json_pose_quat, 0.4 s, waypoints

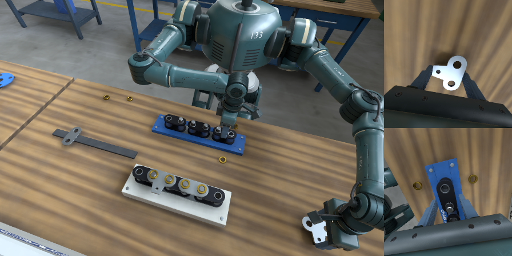R 357 39 86, 0 0 -100, 100 0 0, 52. L 607 379 33, -1 0 -100, -100 0 1, 71. Base. Camera 842 30 673, -60 -15 -78, -29 96 4
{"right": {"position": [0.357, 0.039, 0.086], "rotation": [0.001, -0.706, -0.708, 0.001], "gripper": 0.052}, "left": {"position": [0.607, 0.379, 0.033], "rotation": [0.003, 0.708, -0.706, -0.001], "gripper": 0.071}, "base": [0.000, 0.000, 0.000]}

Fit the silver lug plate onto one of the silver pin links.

{"right": {"position": [0.384, -0.051, 0.115], "rotation": [0.000, -0.787, -0.617, 0.000]}, "left": {"position": [0.566, 0.295, 0.066], "gripper": 0.060}}
